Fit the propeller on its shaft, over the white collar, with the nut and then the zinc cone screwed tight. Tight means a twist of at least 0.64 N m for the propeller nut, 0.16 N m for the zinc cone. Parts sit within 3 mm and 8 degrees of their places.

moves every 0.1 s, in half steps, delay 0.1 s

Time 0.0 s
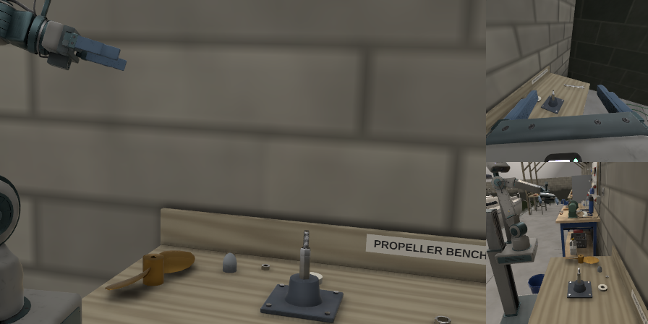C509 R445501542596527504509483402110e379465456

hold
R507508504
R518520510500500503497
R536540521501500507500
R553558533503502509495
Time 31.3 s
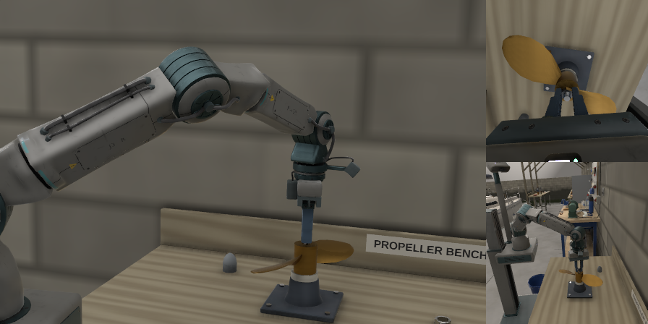C509 R535590567500600500483500402018e480509503

R499502501500612500500
R499502501499612501500
R499502501499612501500
R499502501499610499500
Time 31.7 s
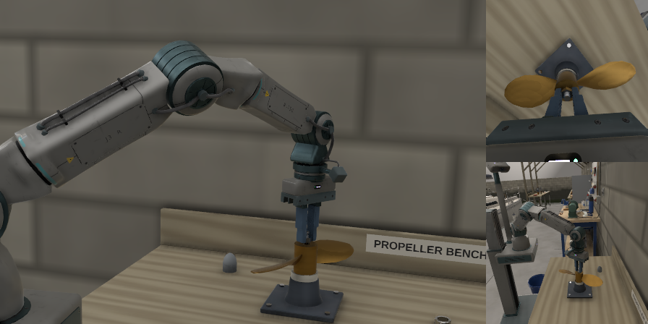C509 R535590567500600500415500447018e477506506

R499502501497610500500
R499502501499612501500
R497502503500612500500e490494515
R498502504500612500500
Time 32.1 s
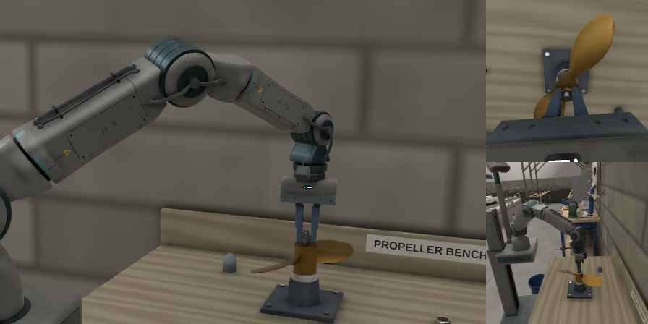C509 R535590567500600500404500528018e473504511

R498502504500610500500
R498502504499610499500
R498504504500612500500
R498504504500612500500
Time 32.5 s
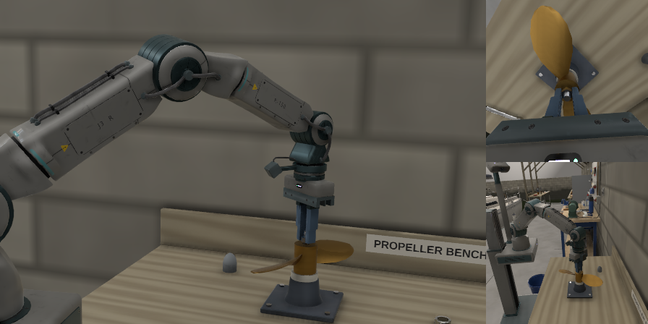C509 R535590567500600500456500590018e470502515

R497504503499610501500
R497504503500610500500
R497504503499612499500
R497504503497612500500
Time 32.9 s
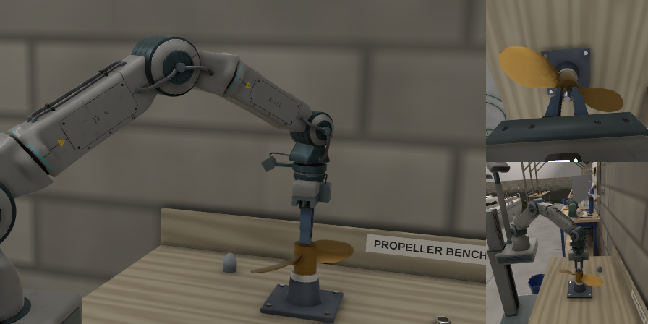C509 R535590567500600501537499593018e467502520

R497504503499612501500e490504521
R496504504500610500500
R496504504500610500500
R496504504500612500500
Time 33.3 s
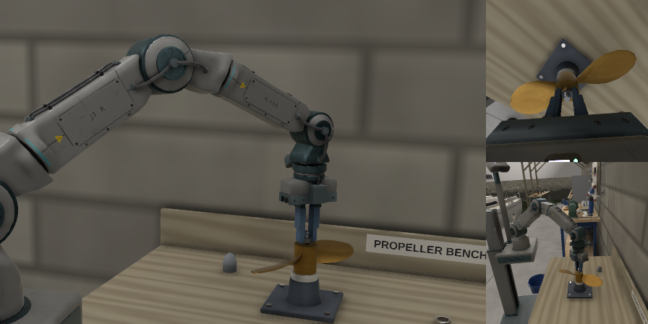C509 R535590567500600500594500534018e464502525

R496504504499612501500
R496504504499610501500
R496504504499610499500
R496504504499604499500e488508520
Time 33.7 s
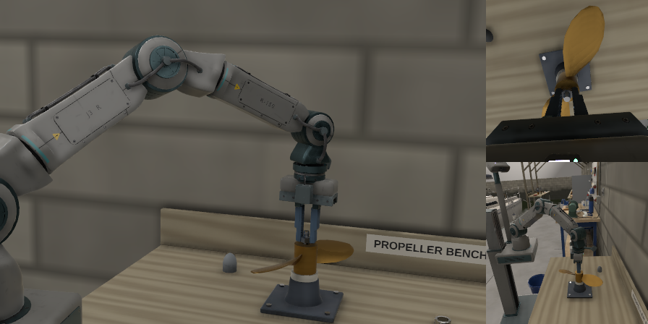C509 R535590567500600500588500453018e461503531

R496504504499564501500
R496504504499522501500
R496504504500504500500
hold
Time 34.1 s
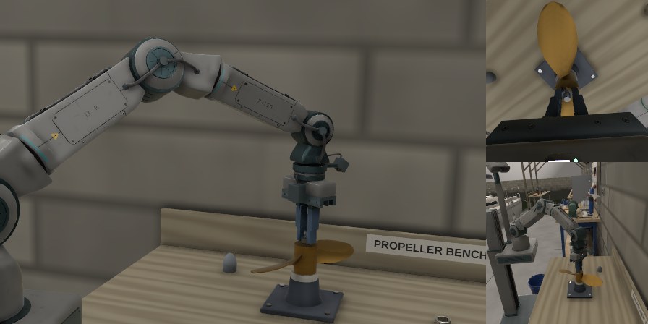C509 R535590567500600500563500422018e459504533

hold
R497502503
R500500500500498500513
hold
hold
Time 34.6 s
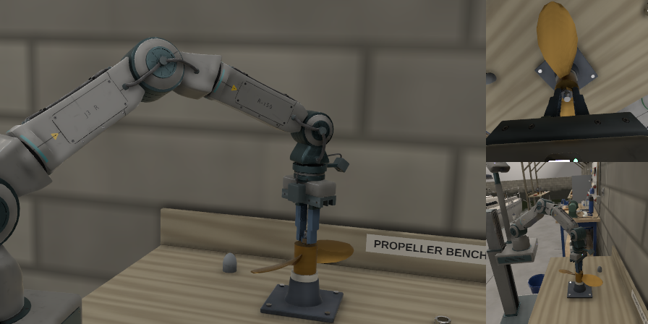C509 R535590567500600500563500422031e459504533

hold
R501498499500492500500
R501498499501454501500
R501500499500412503500
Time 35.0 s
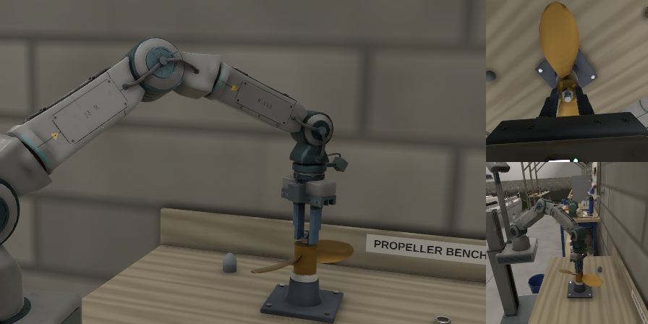C509 R535590567500600500568500427031e459504533

R500500497500392500500
R500500500500388500500
R497498503501388501500
R499500501501388501500
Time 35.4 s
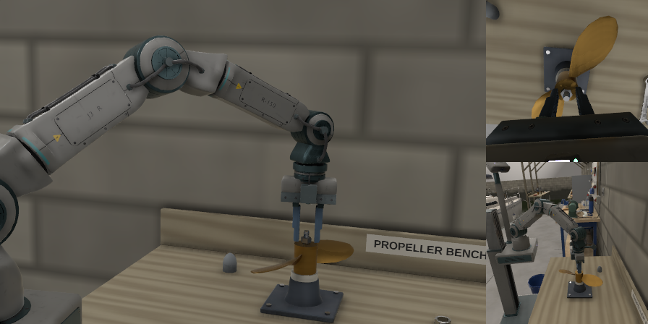C509 R535590567500600500600500498031e462503529

R500502500501388501500
R500500500500388500500e519498474
R500500500500390500500
R499500499501390501500
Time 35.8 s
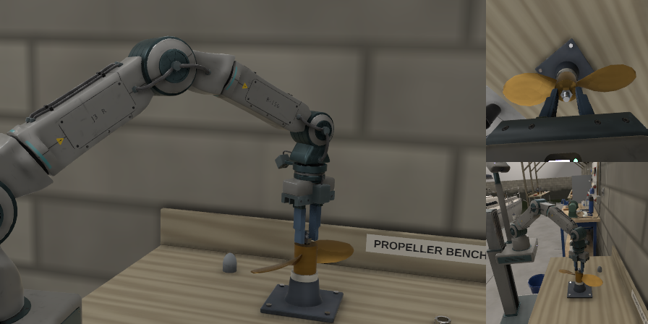C509 R535590567500600500568500573031e465502524

R499500499501388501500
R500500500500388500500
R500500500500388500500
R500500500501390501500
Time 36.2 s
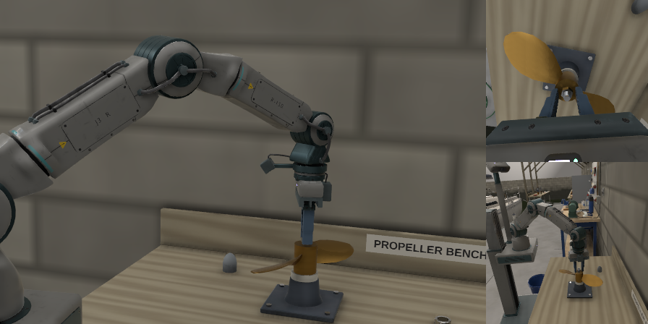C509 R535590567500600500492500600031e468502519

R500500500501390501500
R500500500500388500500
R499500501500388500500e518508475
R500500500500390500500
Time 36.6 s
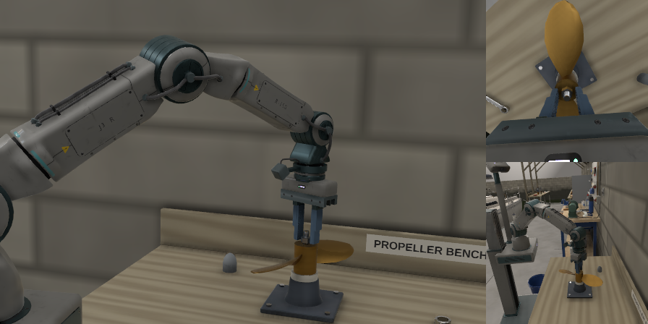C509 R535590567500600500420500560031e471503515

R501500499500390500500
R500500500500388500500
R500500500501388501500
R499500499501388501500
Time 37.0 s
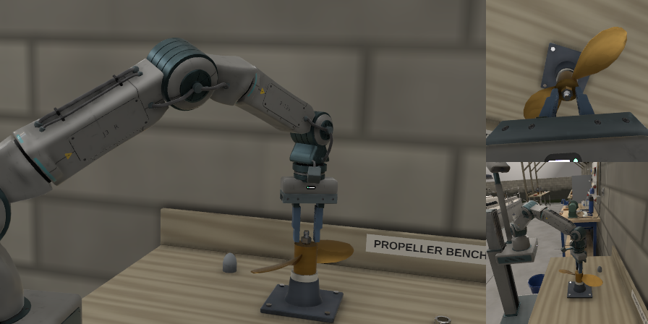C509 R535590567500600500402500481031e475505510

R500500500500388500500
R499500501500390500500e518514478
R500500500500390500500
R501502499501388501500
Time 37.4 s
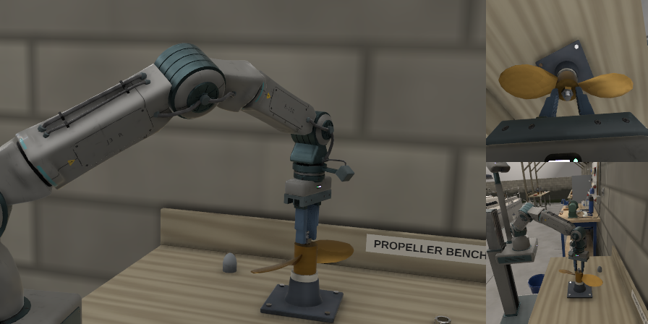C509 R534590567500600500448500415031e478507505

R500500500500388500500
R500500500500390500500
R500500500501390501500
R499500499501396501500e515518481
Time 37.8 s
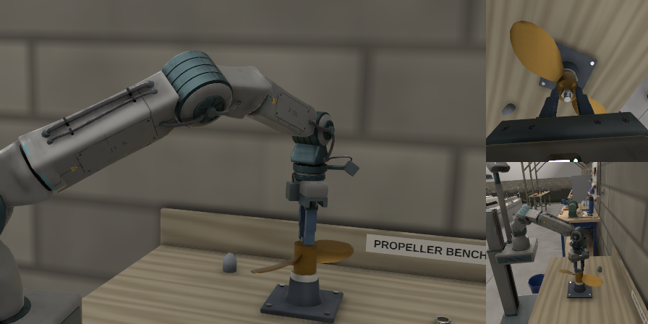C509 R535590567500600500528500404031e481510502

R499500499501434499500
R500500500501476499500
hold
hold
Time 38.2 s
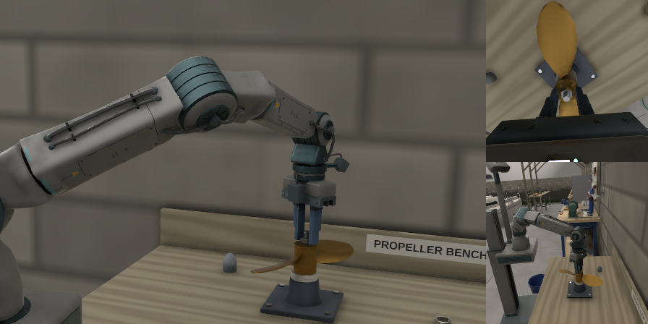C509 R534590567500600500564500423031e483512499

R500500500500502500469
hold
hold
hold
R500498500500508500500
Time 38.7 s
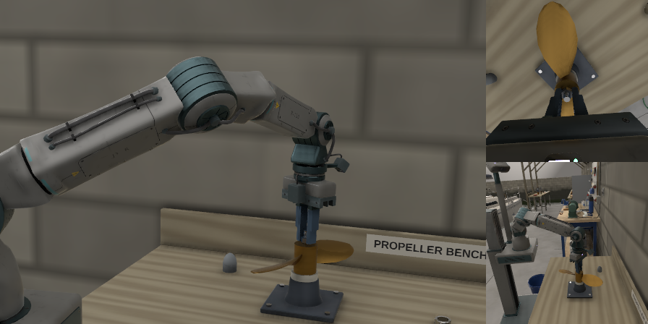C509 R534590567500600500563500423018e483512499

R500500500500546500500
R500500500500588500500
R500498500499608501500
R500498500499610501500
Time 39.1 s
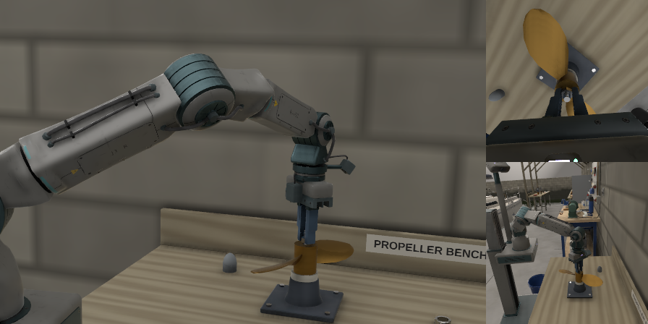C509 R534590567500600500534500406018e482511501

R500498500499610499500
R500498500499612499500e488488517
R500498500499612499500
R500498500499610499500
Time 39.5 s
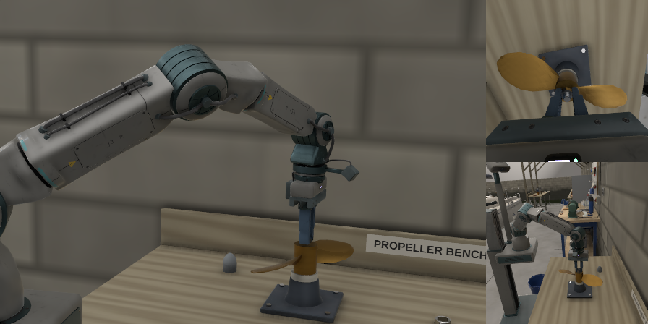C509 R535590567500600500453500412018e479508504

R500498500499610501500
R500498500499612501500
R500498500497612500500
R501498501497612500500
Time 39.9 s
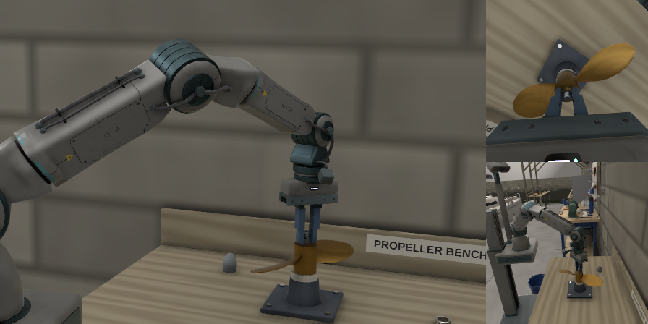C509 R535590567500600501403500476018e475505509

R501498501499612499500e488494519
R501498501500612500500
R501498501500610500500
R501498501499610499500
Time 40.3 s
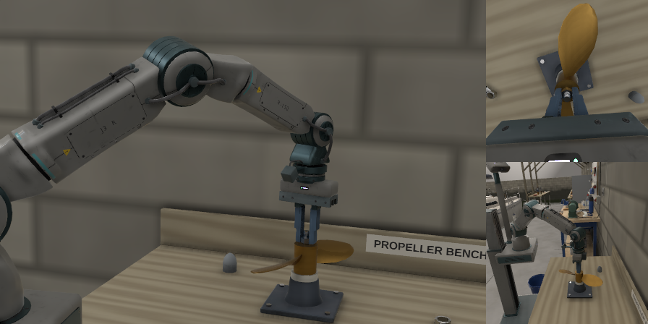C509 R535590567500600500417500556018e472504513

R501498501499612499500
R501498501499612499500
R501498501499612499500
R501498501499610499500
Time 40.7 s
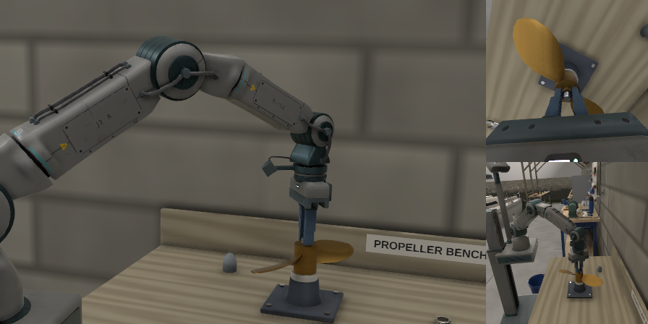C509 R535590567500600500486500599018e469502518

R501498501499610499500
R501498501499612499500e488500519
R501498501499612499500
R501498501499612499500
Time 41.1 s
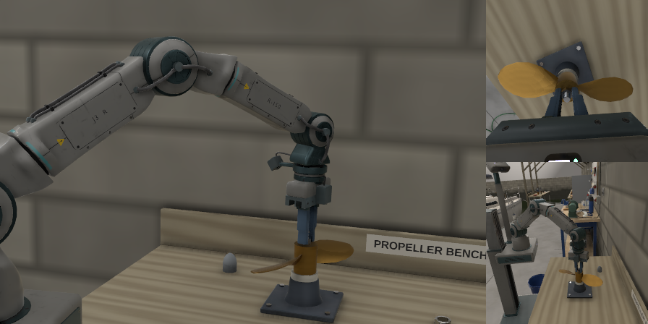C509 R535590567500600500564500577018e466502523

R500498500497612500500
R500498500497610500500
R500498500499610499500
R500498500499612499500
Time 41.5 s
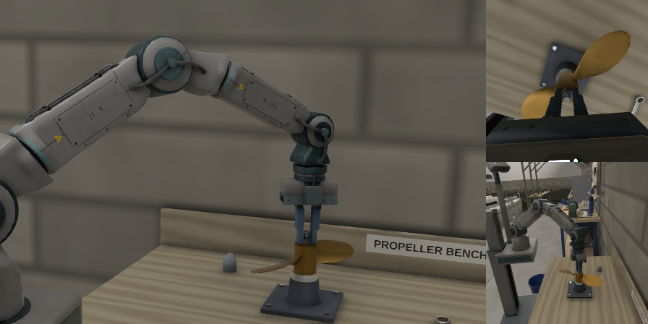C509 R535590567500600500600500504018e462503528

R500498500497612500500
R500498500499604499500
R500498500499564499500
R500498500500522500500
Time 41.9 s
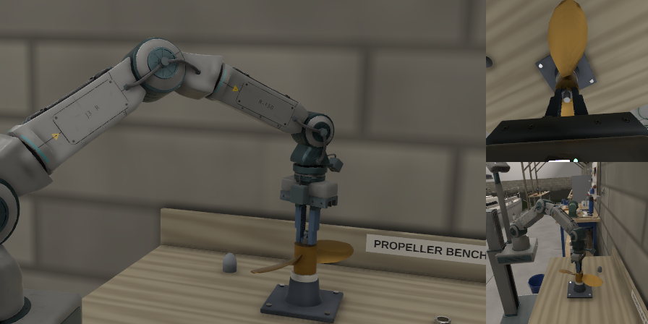C509 R535590567500600500571500429018e459504533

R500498500500504500500
hold
hold
R500498500500498500513
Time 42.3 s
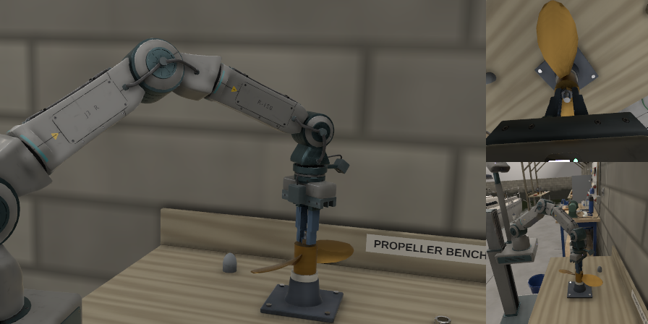C509 R535590567500600500563500422018e459505534

hold
hold
hold
R500500500500494500500
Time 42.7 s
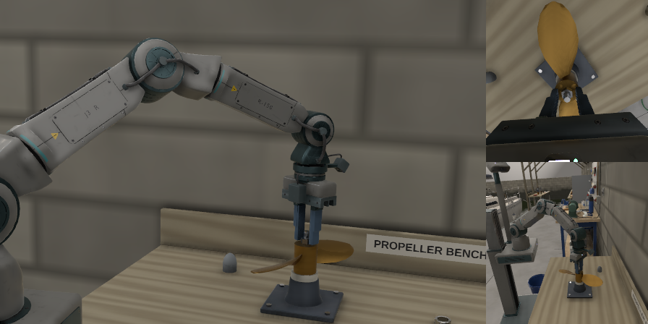C509 R535590567500600500564500423031e459505533

R500500500500454500500e509496486
R500500500500412500500
R500500500500392500500
R500500500501388501500
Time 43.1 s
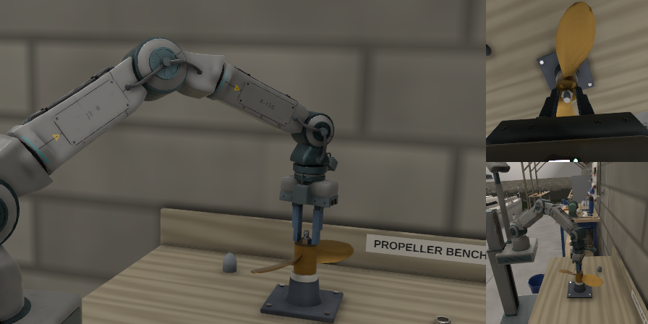C509 R535590567500600500590500457031e460504531

R500500500501388501500
R501500499500390500500
R499500499500390500500
R497500500501388501500e518496472
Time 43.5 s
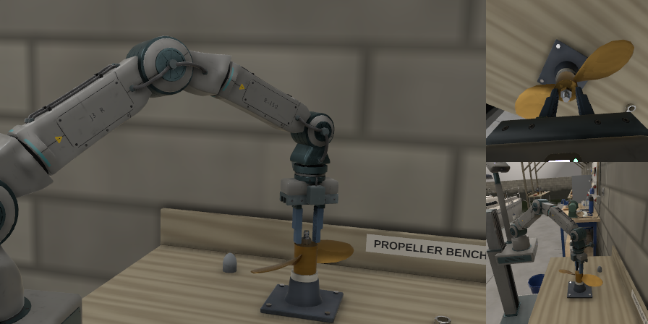C509 R535590567500600500592500538031e463503527

R500498500501388501500
R501498499501390501500
R499500501500390500500
R500500500500388500500
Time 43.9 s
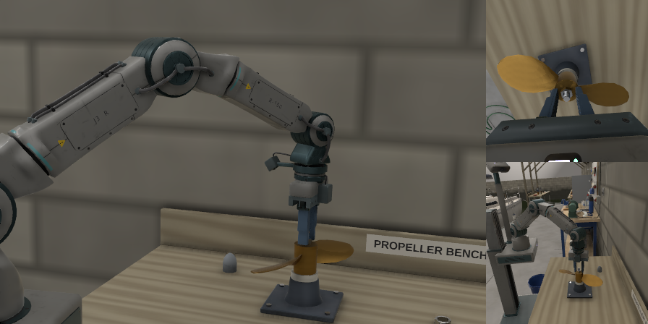C509 R535590567500600500533500594031e467502521

R500500500500388500500
R500500500501388501500
R500500500501388501500e521506472
R500500500500390500500
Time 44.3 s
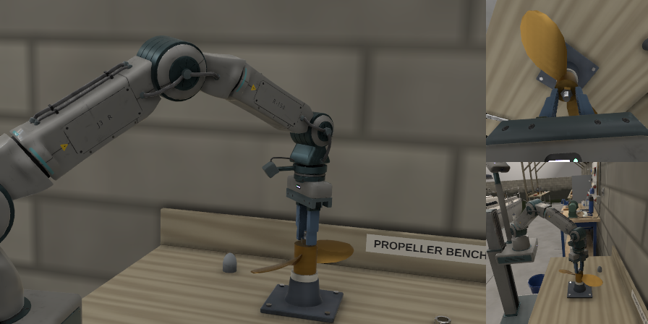C509 R535590567500600500452500588031e470503517

R499500499500390500500
R499500501500388500500
R500500500500388500500
R500500500501390501500
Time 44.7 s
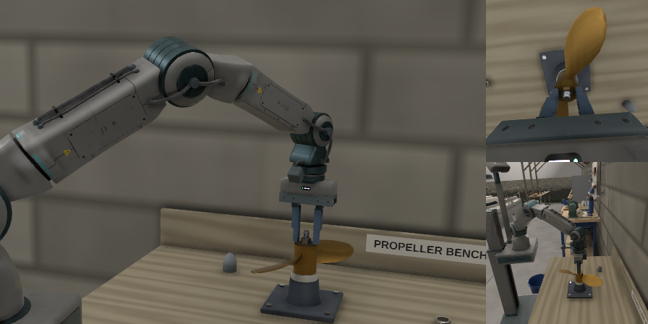C509 R535590567500600500403500523031e473504512

R500500500501390501500e519512476
R501500499500388500500
R500500500500388500500
R499500501500388500500
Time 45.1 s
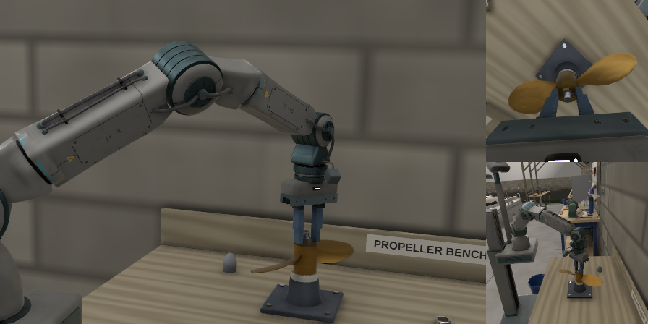C509 R535590567500600500418500443031e477506507

R499500499500390500500
R499500499501390501500e516516476
R500500500501388501500
R500500500500388500500
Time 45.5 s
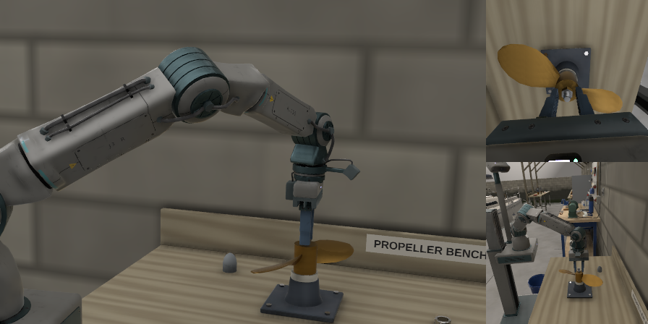C509 R534590567500600500487500401031e480509503

R499500501501388499500
R500500500501396501500
R501500499501436501500
R500500500500478500500
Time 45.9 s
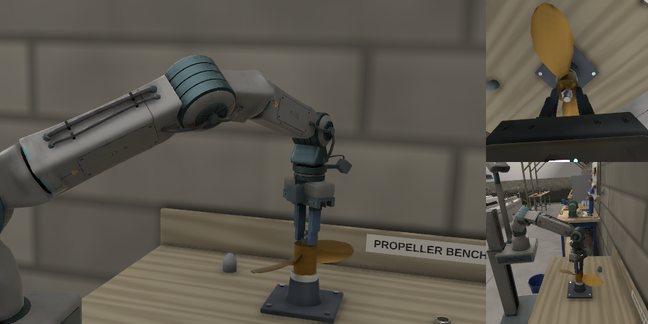C509 R535590567500600500560500420031e482512500

hold
R500500500
R501500501500500500469
R500500500
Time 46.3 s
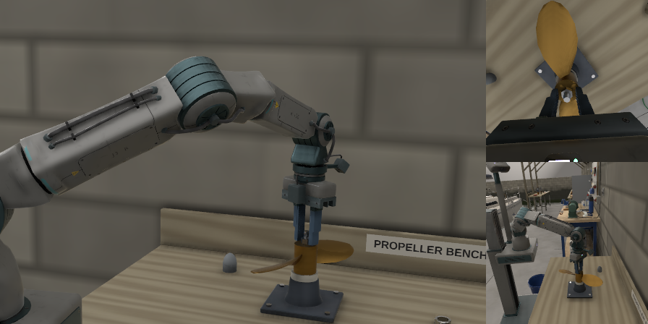C509 R535591567500600500563500423031e483512500

hold
hold
R499500499500508500500
R499500499500548500500e499498501
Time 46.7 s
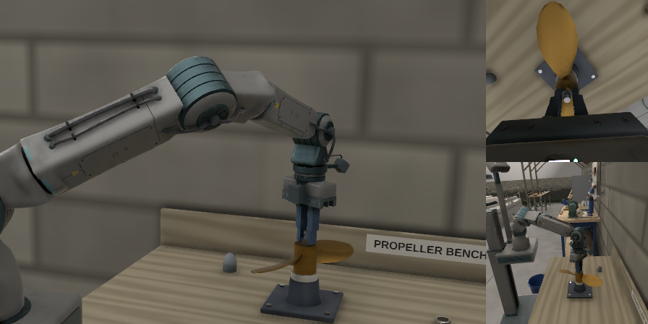C509 R535590567500600500563500422018e483512500

R499500499500588500500
R500500500500608500500
R500500500500612500500
R499500501499612499500
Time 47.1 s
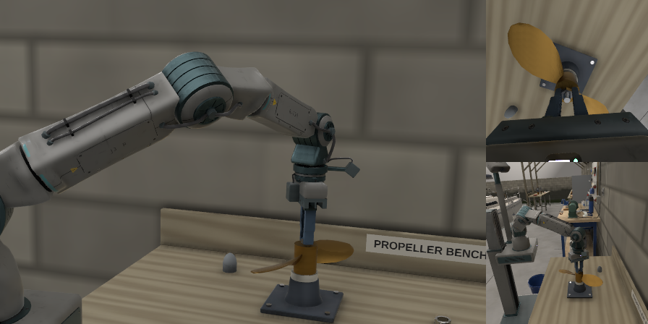C509 R535591567500600500504500400018e481511501

R499500501499612499500
R499500501500612500500
R499500501499610501500e488490517
R500500500497610500500
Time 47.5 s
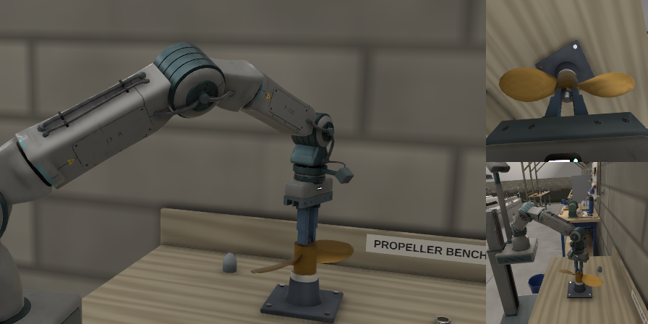C509 R535591567500600500428500431018e478507506

R500500500499612499500
R501500501500612500500
R501500501500612500500
R501500501499612499500
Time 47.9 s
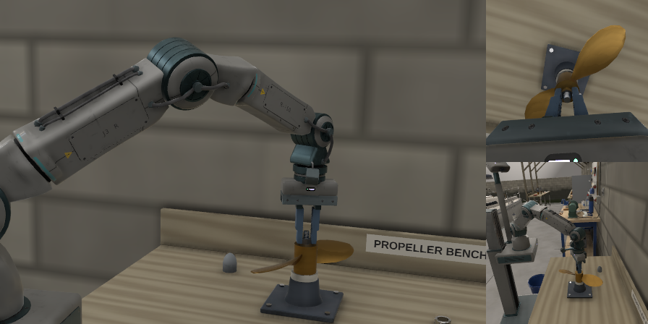C509 R535591567500600500400500507018e475505510

R501500501499612499500e488496519
R501500501500610500500
R501500501500610500500
R501500501499612499500
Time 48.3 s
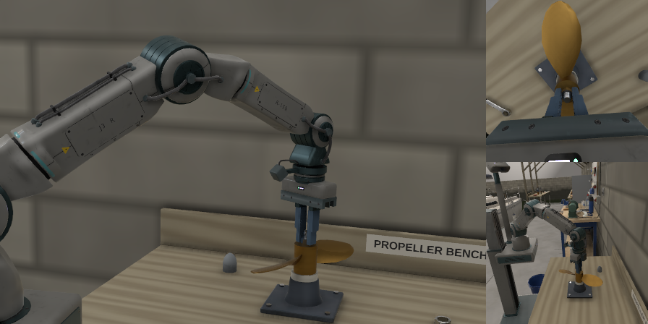C509 R535591567500600500438500579018e472503514

R501500501499612499500
R501500501499612499500
R501500501499612499500
R501500501497610500500
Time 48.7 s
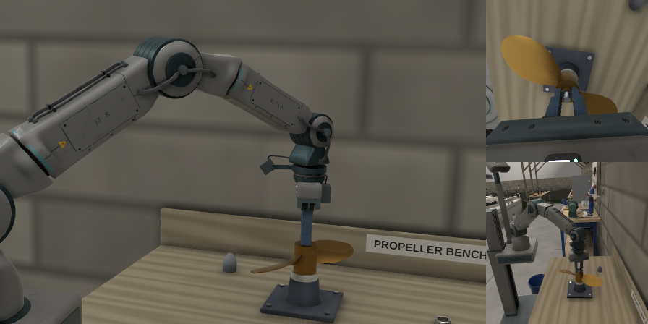C509 R535591567500600500528500596018e467502521

R501500501497610500500
R503500500499612499500e490502518
R503500500499612499500
R501500499499610499500
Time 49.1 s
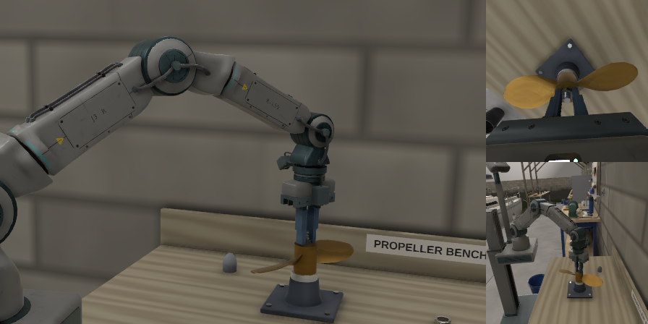C509 R535591567500600500585500553018e465502524

R500500500499610499500
R500500500499604499500
R500500500497594500500
R500498500497580500500
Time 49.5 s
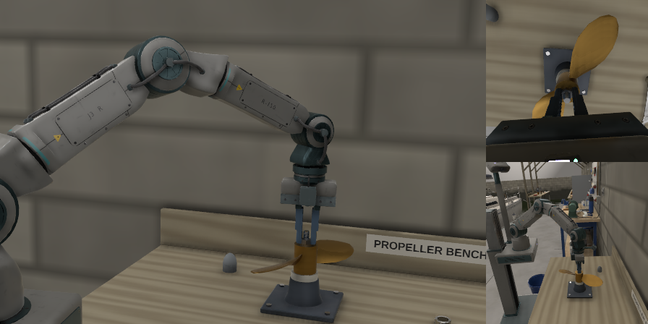C509 R535591567500600501597500476018e462503529

R500498500499566499500
R500498500500550500500
R500498500500538500500
R500498500500528500500
